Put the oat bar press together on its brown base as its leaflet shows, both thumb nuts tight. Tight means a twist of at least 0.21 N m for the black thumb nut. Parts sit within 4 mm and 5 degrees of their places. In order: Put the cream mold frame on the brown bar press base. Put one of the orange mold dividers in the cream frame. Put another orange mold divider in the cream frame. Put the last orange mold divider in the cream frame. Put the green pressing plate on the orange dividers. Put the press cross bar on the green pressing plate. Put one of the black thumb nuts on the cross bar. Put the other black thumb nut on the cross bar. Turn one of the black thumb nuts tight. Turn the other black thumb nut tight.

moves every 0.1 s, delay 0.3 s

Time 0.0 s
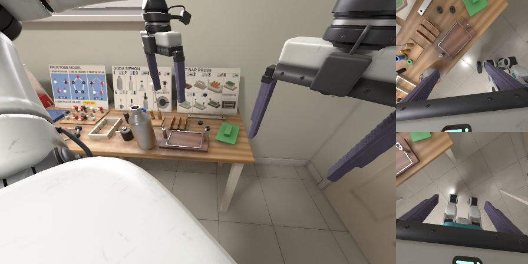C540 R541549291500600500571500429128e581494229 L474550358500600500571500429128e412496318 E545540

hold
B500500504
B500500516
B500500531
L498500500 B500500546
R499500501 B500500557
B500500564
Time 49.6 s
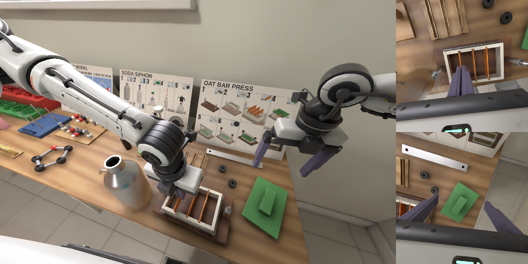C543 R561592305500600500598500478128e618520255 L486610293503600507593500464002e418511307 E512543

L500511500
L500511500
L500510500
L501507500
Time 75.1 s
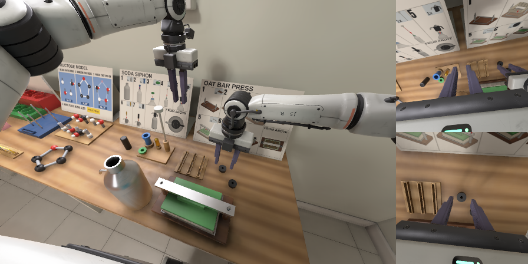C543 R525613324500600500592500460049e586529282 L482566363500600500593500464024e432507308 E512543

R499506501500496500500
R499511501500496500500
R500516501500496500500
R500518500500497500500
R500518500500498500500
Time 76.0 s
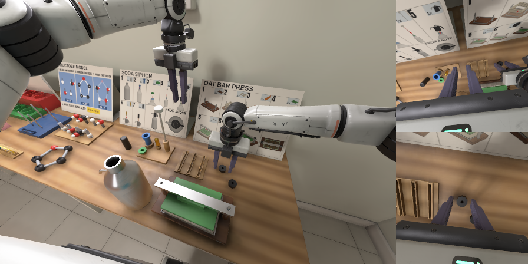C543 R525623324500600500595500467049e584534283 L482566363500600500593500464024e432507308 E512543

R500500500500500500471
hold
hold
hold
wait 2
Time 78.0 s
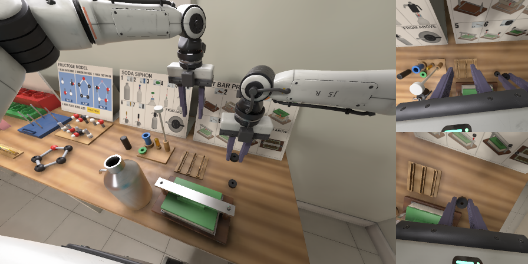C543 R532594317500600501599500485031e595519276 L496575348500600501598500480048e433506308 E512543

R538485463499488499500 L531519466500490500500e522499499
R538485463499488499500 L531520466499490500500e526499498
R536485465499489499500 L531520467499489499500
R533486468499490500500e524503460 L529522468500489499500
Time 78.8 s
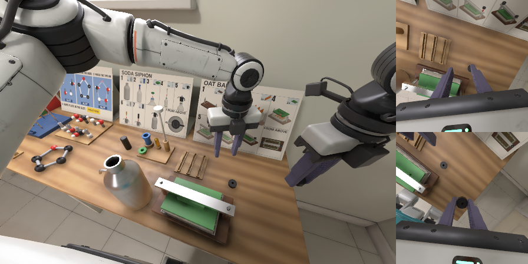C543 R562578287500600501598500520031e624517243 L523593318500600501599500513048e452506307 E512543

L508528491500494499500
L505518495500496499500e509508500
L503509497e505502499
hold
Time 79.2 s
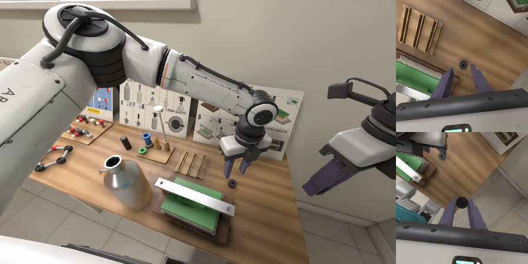C543 R567577283500600500597500524031e626518238 L531608309499600501596500528048e462512307 E512543

L500499500500500500500
hold
L500500501
L499503501500498500500
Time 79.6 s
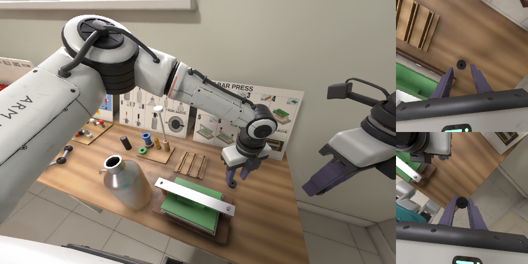C543 R567577283500600500597500524031e626518238 L532614307500600500595500531048e464514307 E512543

L498507501500496500500
L499512501500495500500
L499517501500495500500
L499519501
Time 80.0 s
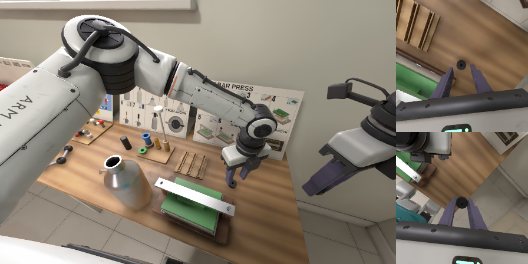C543 R567577283500600500597500524031e626518238 L532614308500600500595500533048e464515307 E512543

L500518500500499500500
L500513500
L500508500
L500504500
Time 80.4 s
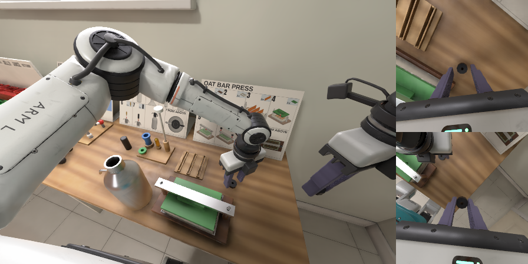C543 R567577283500600500597500524031e626518238 L532621308500600500592500538048e465518307 E512543

hold
hold
L500500500500500500472
hold
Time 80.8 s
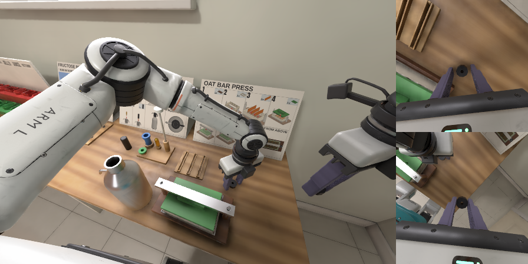C543 R567577283500600500597500524031e626518238 L532625308500600500592500539048e466521308 E512543

L500501500
hold
hold
hold
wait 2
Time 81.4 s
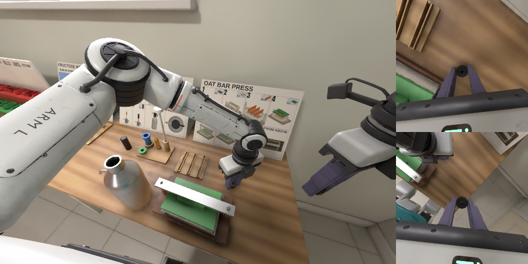C543 R567577283500600500597500524031e626518238 L532625308500600500592500539030e466521308 E512543

L500496500
L500490500e499491498
L498479500500498500500
L495470499500496500500
L491461499499492500500
L487456499499489500500e480471495
L483456498500487500500
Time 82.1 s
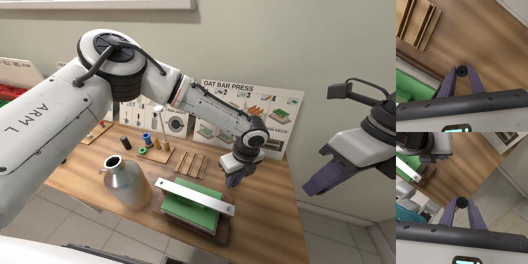C543 R567577283500600500597500524031e626518238 L531620308500600501592500540030e465517307 E512543

R499500500500499500500 L479459497500486501500
R492502500500495500500 L470470496499486501500
R483505500500490500500 L462482496499486500500
R471509499500483500500 L454492495499486500500e459483493
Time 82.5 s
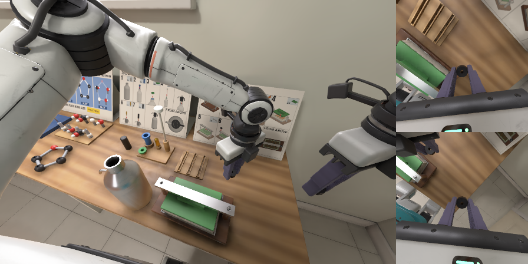C543 R567577283500600500597500524031e626518238 L526601308501600501584499554030e456505305 E512543

R459512499500476500500 L450497494499485501500
R452514498500472500500e474494540 L448500494500485501500
R449516498500471501500e469495541 L448501495500486501500
R449516498500470501500e465499541 L448501494499486501500
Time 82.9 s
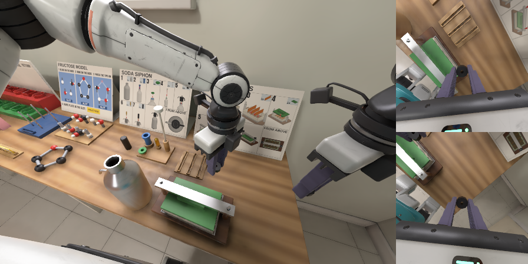C543 R559579283500600500592500539031e623517244 L510592306501600500571499571030e440496302 E512543

R450516499500470501500e460504540 L449501494500486501500
R451516499500471501500e460507536 L451502495500487501500
R456515499500474501500e463506529 L456503495500488501500
R467512499501481501500 L467502496500491501500e466512487
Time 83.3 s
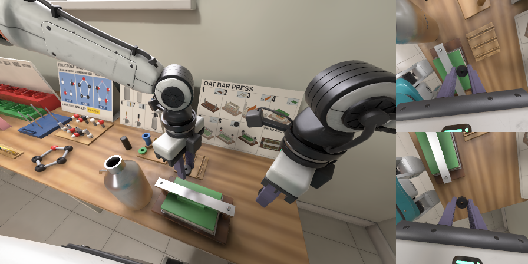C543 R537586282501600500566500575031e609516263 L487592303501600500553500585030e419493297 E512543

R479508499501488501500 L479501498500494501500e475516494
R490504500500494501500 L490501499
hold
hold
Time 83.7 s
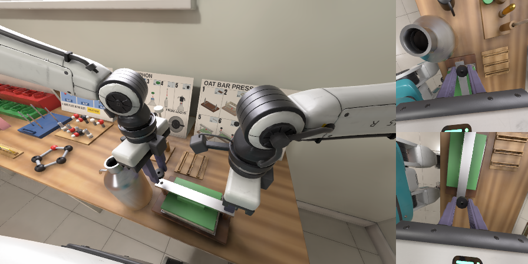C543 R519592282501600500533500594031e593518277 L468593301501600500537499593030e400495289 E512543

hold
R502501499 L502501500500498500500
R504502499 L504502499500495500500
R507504498 L507504498500492500500
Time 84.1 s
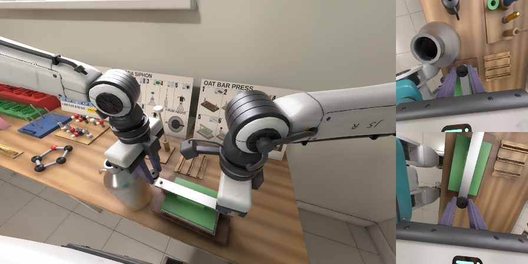C543 R516593282500600500528500596031e591518278 L465593301500600500535500594030e397498289 E512543

R509505498 L508505497500491499500
R508505498 L507505498500492499500
R505505498 L505505498500494500500
R503506500 L503506499500497500500
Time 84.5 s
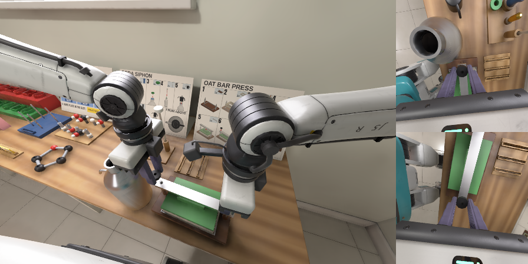C543 R518594281500600500528500596031e592519277 L467594300500600500528500596030e399497290 E512543

R501507500 L501507500
R500507500 L500507500
R500506500 L500506500
R500505500 L500505500
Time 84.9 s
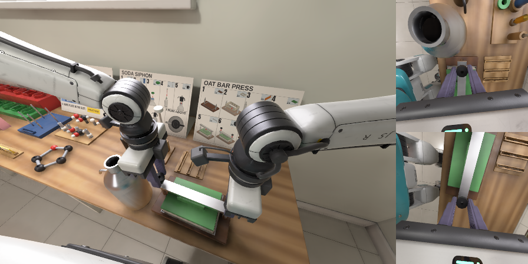C543 R520597280500600500528500596031e595521276 L470597299500600500519500598030e402496292 E512543

R499504501 L500504500
R499501501
hold
hold
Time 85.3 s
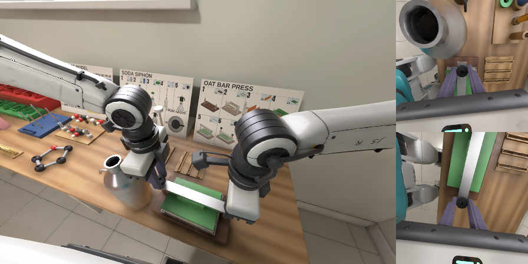C543 R520599280500600500528500596031e595522277 L470599299500600500519500598031e403498293 E512543

R499501501500523500500 L501500500500523500500
R499501501500546500500 L501500500500546500500
R499501501500554500500e498491499 L500500500500553499500e490519505
R499501500500555500500 L500500500500554500500
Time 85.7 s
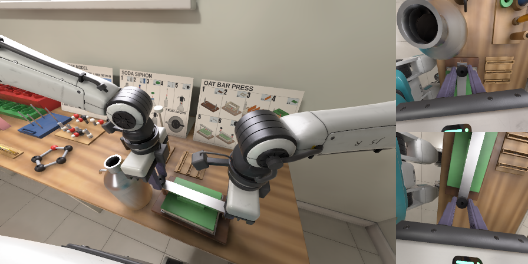C543 R520599280500600500532500595031e595522277 L469600299500600500524500597030e403498294 E512543

R499501501500555500500 L500500500500555500500
R500501501500555500500 L500500500500555500500
R500501501500555500500e498491498 L500500500500554500500e497507502
R500500500500555500500 L500500500500554500500
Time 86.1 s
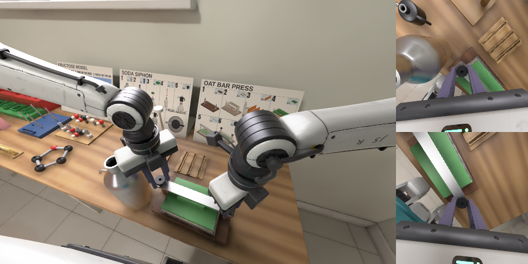C543 R520600280500600500591500542031e594519276 L470600299500600500587500549031e400504296 E512543

R500500500500555500500 L499501500500554500500
R500500500500555500500 L499501500500554500500e498505501
R500500500500554500500 L499501500500555500500
R500500500500554500500e495490498 L499501500500555500500
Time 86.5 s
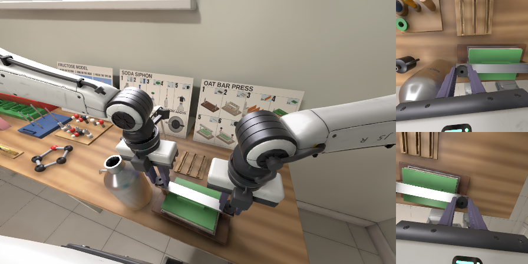C543 R520600280500600500592500461031e594516276 L470600299500600500595500469030e399508297 E512543

R500500500500554499500 L499501500500554500500
R500500500500554500500 L499501500500554500500e499505501
R500500500500555500500 L499501500500554500500
R500500500500555500500e495488497 L499501501501554500500
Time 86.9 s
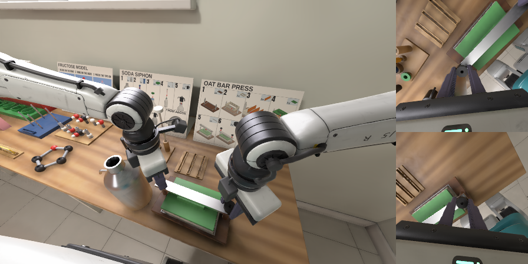C543 R520600280500600500533500405031e593513275 L470600299500600500540500408030e398511298 E512543

R500500500500554500500 L499501501501554500500
R500500500499554500500 L499501501501555500500e499503500
R500500500499554500500 L499501501501555500500
R500500500500554500500e494486496 L499501501501554500500
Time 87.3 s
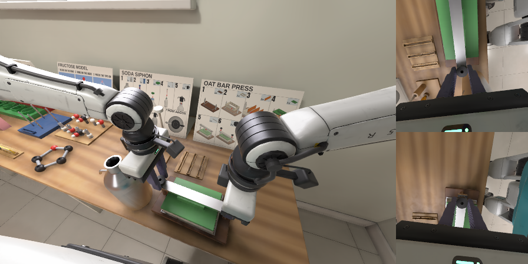C543 R520600280500600500452500412031e591508274 L470600299500600500460500408030e397514298 E512543

R500500500500554500500 L499501501501554500500
R500500500499554500500 L499501501501554500500
R500500500500555500500e492486495 L499501501501554500500e499503500
R500500500500555500500 L499501501501554500500
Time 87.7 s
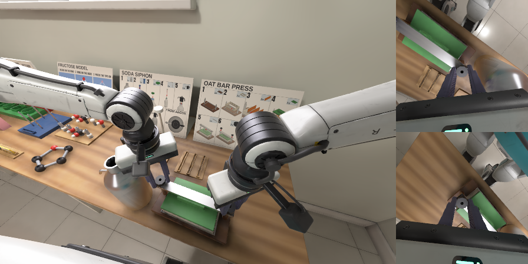C543 R520600280500600500403500476031e589503272 L470600299500600500405500469030e396516299 E512543

R500500500500554500500 L499501501500555500500
R500500500500551500512 L500501501500552500511e498502500
R500500500500536500500 L500501501500536500500
R500500500500518500500 L500501501500518500500
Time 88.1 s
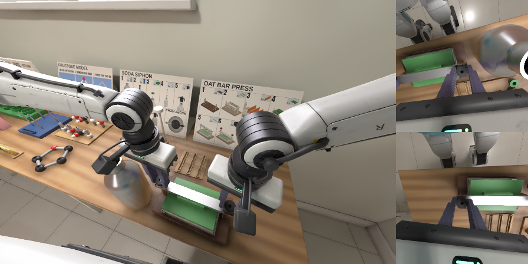C543 R520600280500600500418500557031e586497270 L470600299500600500413500549030e396518299 E512543

R500500500500507500500 L500501501500507500500
hold
hold
hold
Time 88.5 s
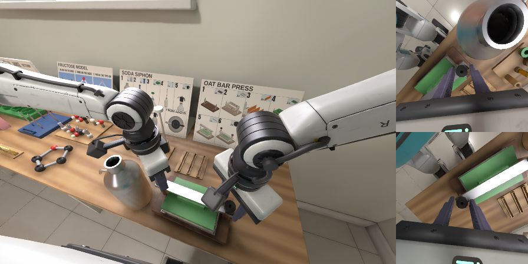C543 R520600280500600500451500587043e583493268 L469600299500600500444500583041e396518299 E512543

hold
R499500500500478500500e502504502 L500500500500478500500
R499500500500456500500 L500500500500456500500
R500500500500450500500 L500500500500449500500
R501501500500449500500 L500500500500449500500e500495499
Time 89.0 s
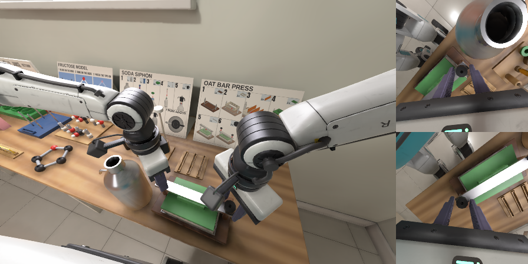C543 R520600280500600500447500585043e583493268 L470600299500600500440500580041e396518299 E512543

R500501500500449500500 L500500500500449500500
R500500500500449500500 L500500500500449500500
R500500500500449500500e506511503 L500500500500449500500e501494499
R500500500500449500500 L500500500500449500500
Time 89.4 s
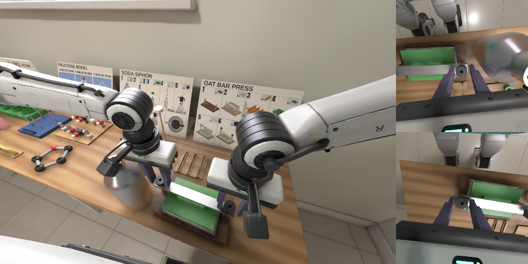C543 R520600280500600500403500524043e587498271 L469601299500600500401500516041e396517299 E512543

R500500500500449500500 L500499500500449500500
R500500500500449500500 L500500500500449500500e502494499
R500500500500449500500 L500500500500449500500
R500500500500449500500e504508502 L500500500500449500500
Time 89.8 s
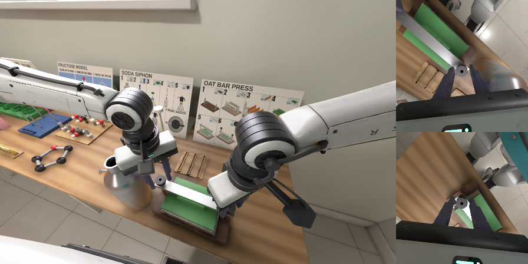C543 R520600280500600500414500449043e589504273 L469600299500600500419500441041e396515298 E512543

R500500500500449500500 L500500500500449500500
R500500500500449500500 L500500500500449500500e503493499
R500500500500449500500 L500500500500449500500
R500500500500449500500 L500500500499449500500
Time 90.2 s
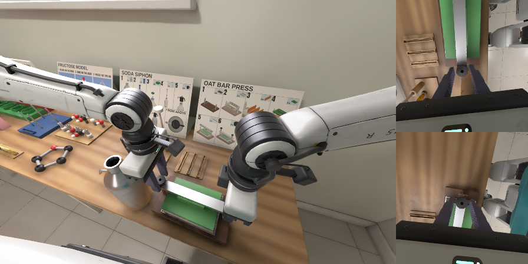C543 R520600280500600500476500403043e591509274 L469600299500600500484500401041e397513298 E512543

R500501500500449500500e502507502 L500500500499449500500e503494499
R500501500500449500500 L500500500500449500500
R500500500500449500500 L500500500500449500500
R500500500500449500500 L500500500500449500500e502494498
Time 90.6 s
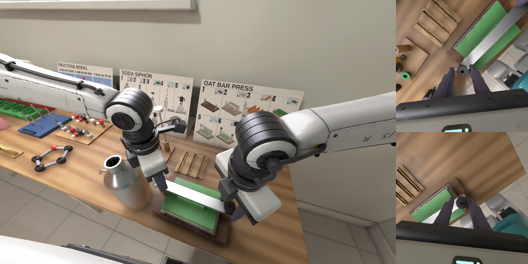C543 R520600280500600500551500414043e593513275 L469601299500600500559500419041e397511298 E512543

R500500500500449500500 L500500500500449500500
R501500500500449499500e499505502 L500500499500449500500
R500500500500449499500 L500500500500449500500
R500500500500449500500 L500500500500449500500e503492498
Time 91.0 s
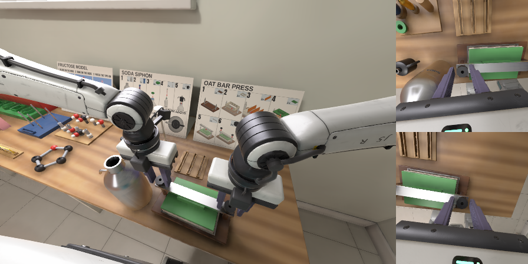C543 R520600280500600500597500476043e594517276 L469600299500600500599500484041e399508297 E512543

R500500500500449500500 L500500500500449499500
R500500500500449500500e500504501 L500500500500449500500e502492497
R500500500500449500500 L500500500500449500500
R500500500500453500477 L501500500500453500478
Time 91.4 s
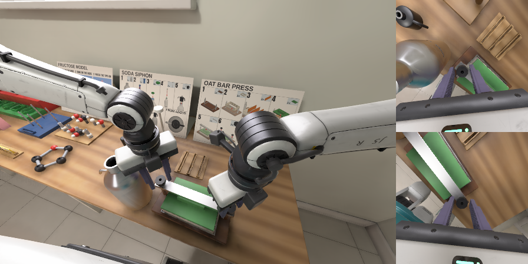C543 R520600280500600500586500551043e594520276 L470600299500600500581500559041e400505296 E512543

L500500500
R500500500500502500500 L500500501500502499500
R500500500500527500500 L500500500500527499500e498502500
R500500500500545500500 L500500500500545500500
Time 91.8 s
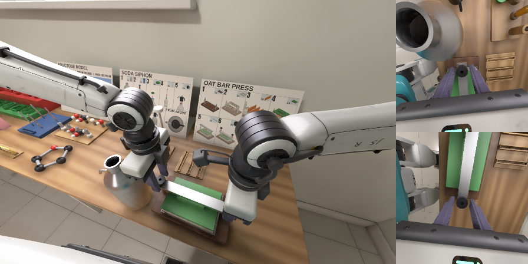C543 R520600280500600500532500595043e595522277 L470600299500600500524500597041e401502295 E512543

R500500500500552500500e498492499 L500500500500552501500
R500500500500554500500 L500500500500553500500
R500500500500554500500 L500500500500554500500e497506502
R500500500500553500500 L500500500500554500500
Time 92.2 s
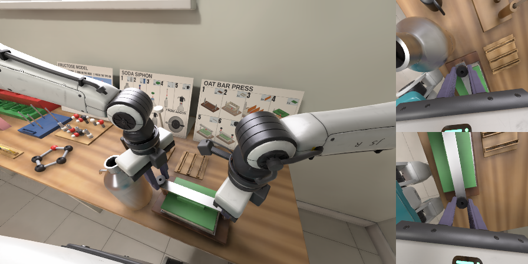C543 R520600280500600500572500570030e595522277 L470601299500600500566500575030e400504296 E512543

R500500500500553500500e497490498 L500500500500553500500
R500500500500554500500 L499500500500553500500
R500500500500554500500 L499500500500554500500e498504501
R500500500499553500500 L499500500500554500500
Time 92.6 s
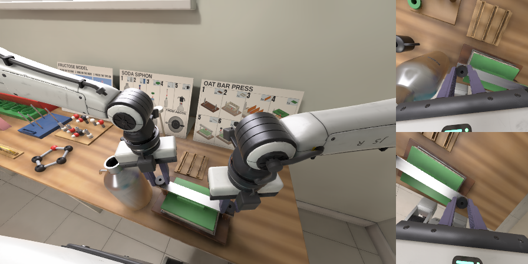C543 R520600280500600500600500495030e594519276 L470601299500600500600500503030e399507297 E512543

R500500500500554500500 L499500500500553500500
R500500500500554500500e497490498 L499500500500553500500e498505500
R500500500499553500500 L499500500500554500500
R500500500500553500500 L499500500500554500500
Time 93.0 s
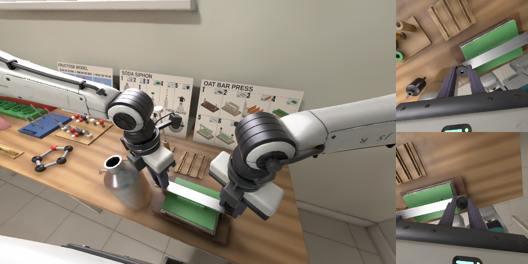C543 R520600280500600500564500424030e593515275 L470601299500600500570500429030e398510298 E512543

R500500500500554500500e497489497 L499500500500553500500e498504500
R500500500499554500500 L499500500500553500500
R500500500500553500500 L499500501501553500500
R500500500500553500500e496488497 L499500501500554500500e498504500
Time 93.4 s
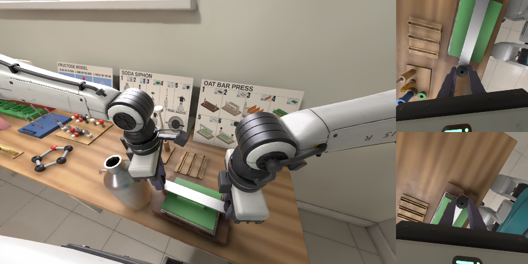C543 R520600280500600500488500401030e592511274 L470601299500600500496500400030e397513298 E512543

R500500500500554500500 L499500501500554500500
R500500500500554500500 L499500501501553500500
R500500500500553500500e495488496 L499500501501553500500e498503500
R500500500500553500500 L499500501500554500500
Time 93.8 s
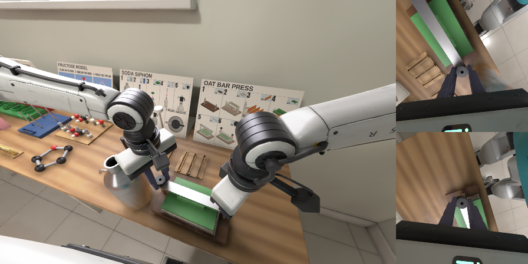C543 R520600280500600500419500441030e590506273 L470601299500600500424500435030e397515299 E512543

R500500500500554500500 L499500501500554500500e498503500
R500500500500554500500 L499500501500553499500
R500500500500553500500e491484494 L500500501500553500500
R500500500500550500512 L500500501500551500512
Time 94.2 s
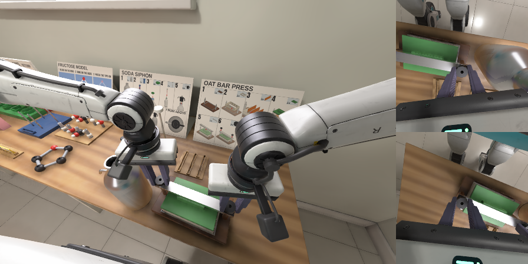C543 R520600280500600500402500519030e588501272 L470601299500600500401500511030e396517299 E512543

R500500500500535500500 L500500501500535499500e498501499
R500500500500518500500 L500500501500518499500
R500500500500507500500 L500500501500507500500
hold
